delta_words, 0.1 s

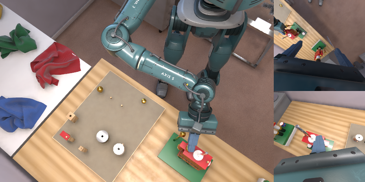R 174 736 68, -7 71 -70, -99 0 11, 0. L 486 452 123, 0 100 0, 99 0 -10, 110. Base. Camera 1767, 0 94 34, 100 0 0

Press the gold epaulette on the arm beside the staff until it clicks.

R down 3 L right 0 B500500500
